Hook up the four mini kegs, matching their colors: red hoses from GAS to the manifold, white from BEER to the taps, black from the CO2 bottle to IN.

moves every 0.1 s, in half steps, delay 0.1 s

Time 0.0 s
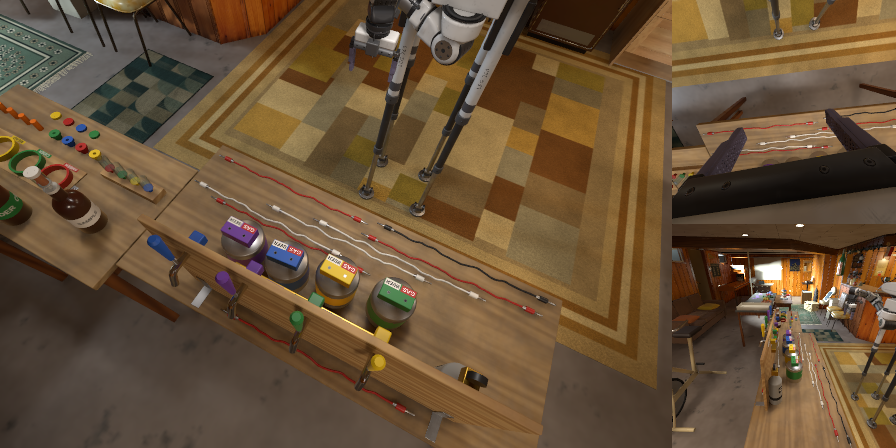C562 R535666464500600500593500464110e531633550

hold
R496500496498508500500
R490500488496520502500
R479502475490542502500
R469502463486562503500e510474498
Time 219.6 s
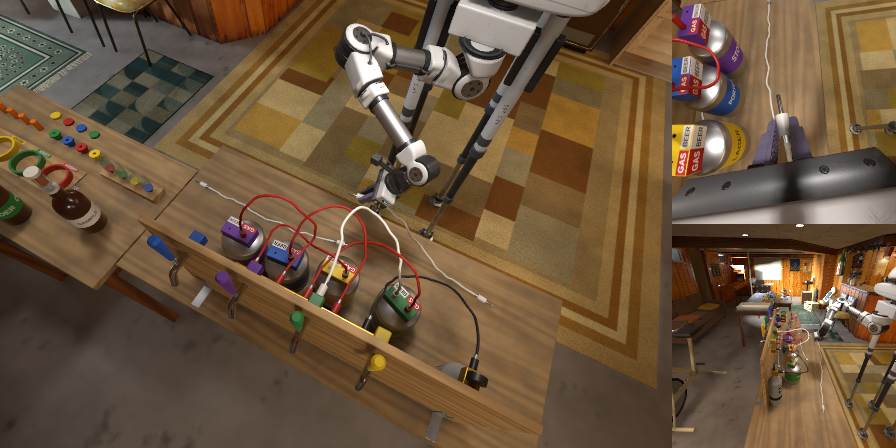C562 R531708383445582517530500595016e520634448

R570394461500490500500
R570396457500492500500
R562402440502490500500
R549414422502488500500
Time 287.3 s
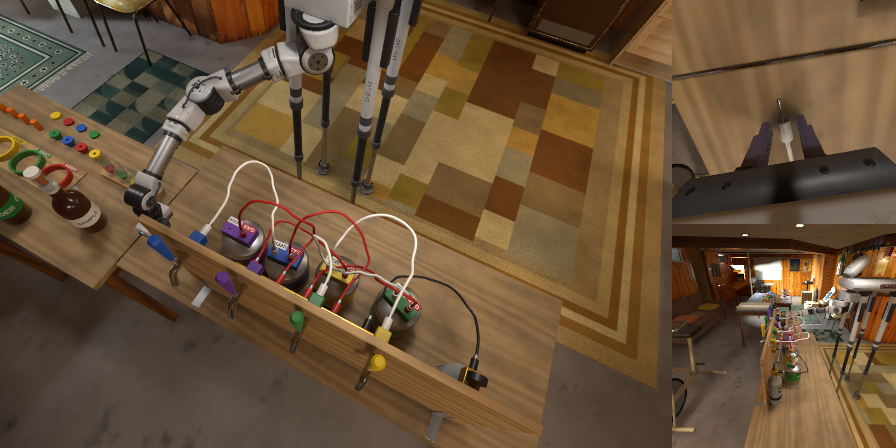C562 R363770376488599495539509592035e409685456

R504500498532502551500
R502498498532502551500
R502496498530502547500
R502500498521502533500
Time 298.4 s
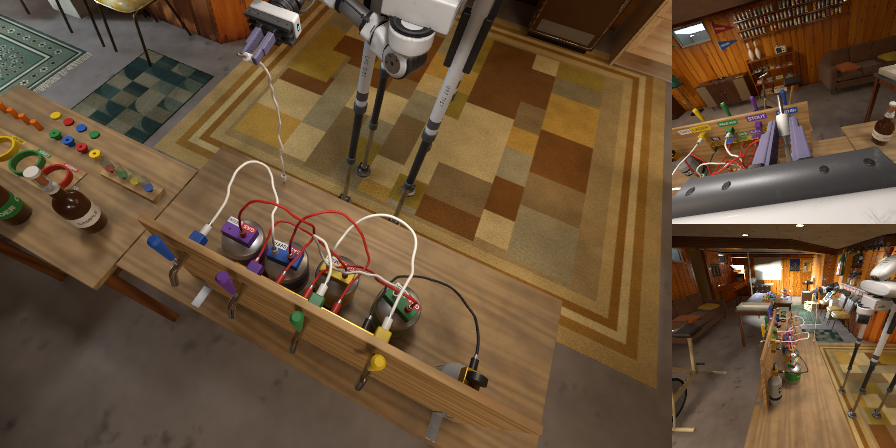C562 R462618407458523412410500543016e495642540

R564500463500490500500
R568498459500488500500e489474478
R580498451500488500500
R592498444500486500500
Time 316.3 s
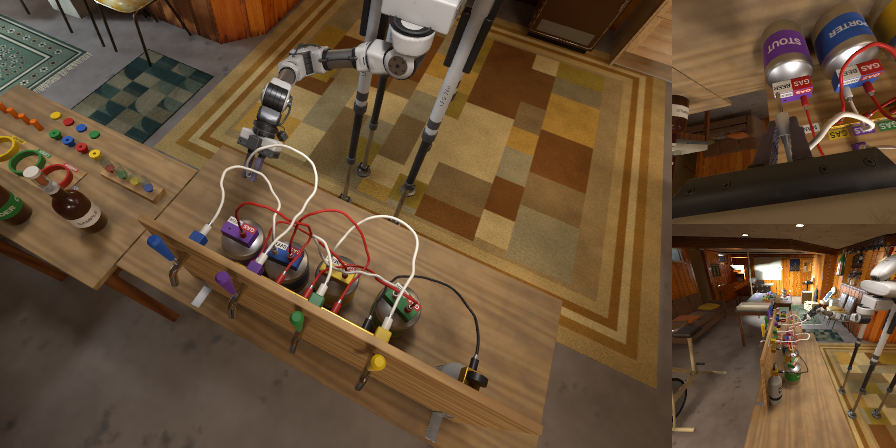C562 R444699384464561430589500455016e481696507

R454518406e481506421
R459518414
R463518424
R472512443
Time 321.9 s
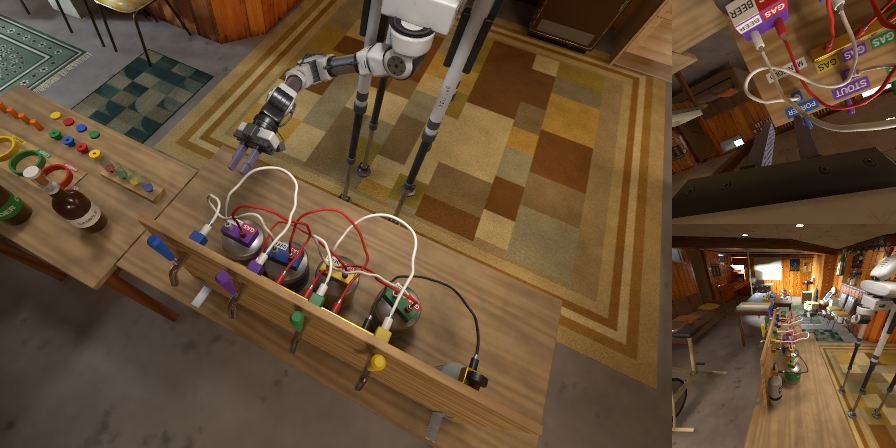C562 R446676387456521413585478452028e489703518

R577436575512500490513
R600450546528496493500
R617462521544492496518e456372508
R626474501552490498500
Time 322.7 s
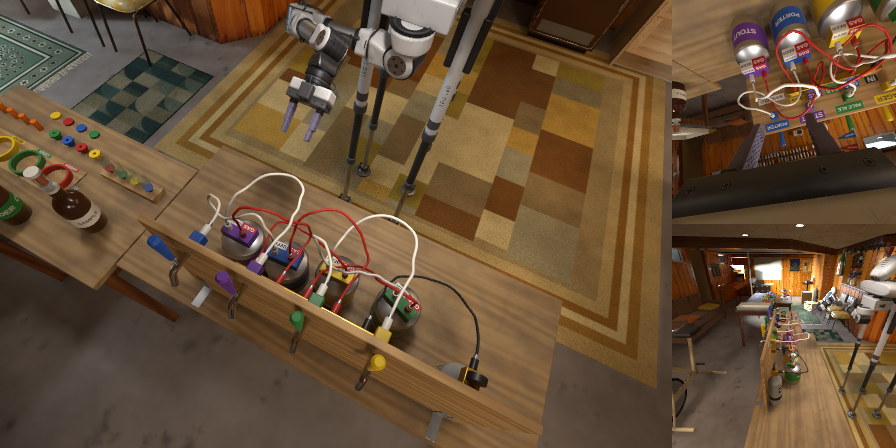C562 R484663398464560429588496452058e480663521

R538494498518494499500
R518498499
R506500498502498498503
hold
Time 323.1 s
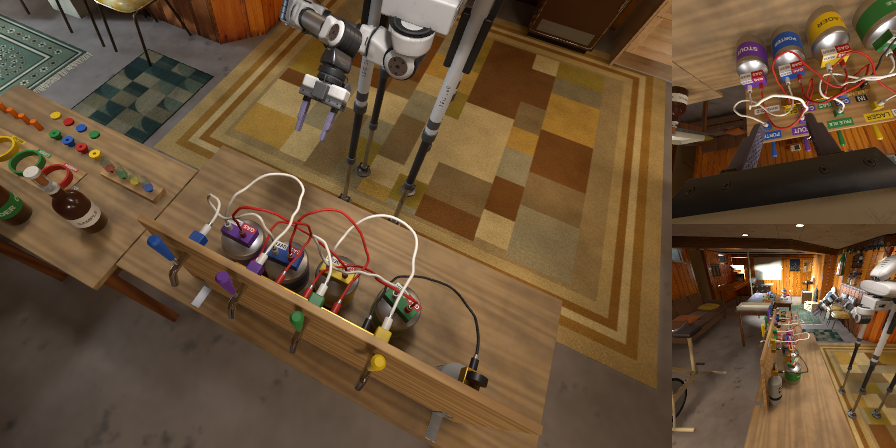C562 R492662397467568435589501455058e477651515

R500500500500500500500
hold
hold
hold
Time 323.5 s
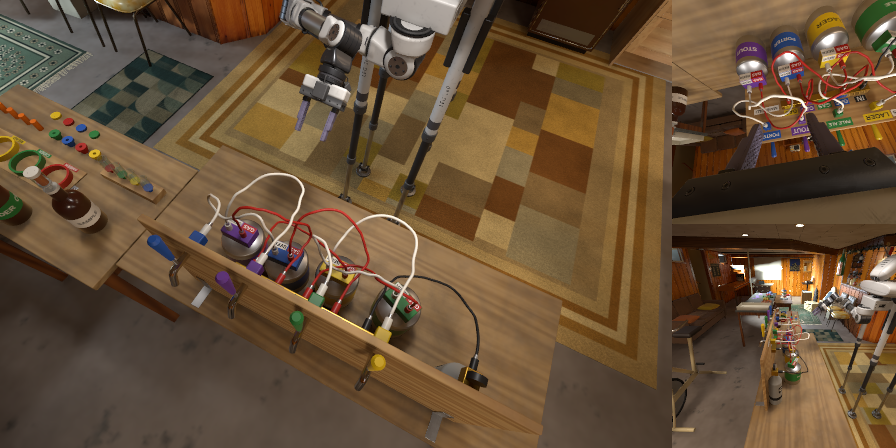C562 R492662397467568434589501455061e477651515

hold
hold
hold
hold
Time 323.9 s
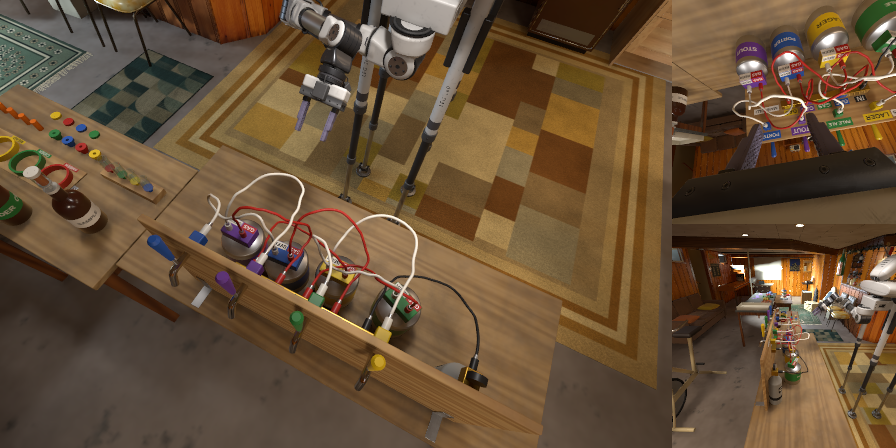C562 R492662397467568434589500455061e477651515

hold
hold
hold
hold
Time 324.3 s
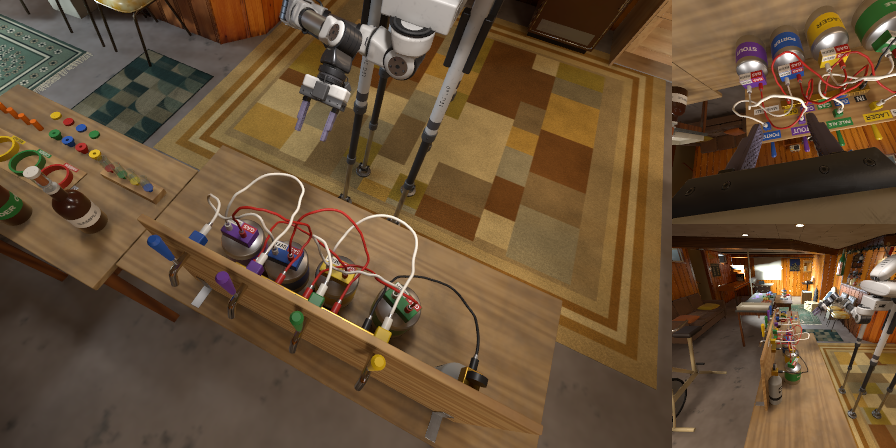C562 R492662397467568434589500455061e477651515

done
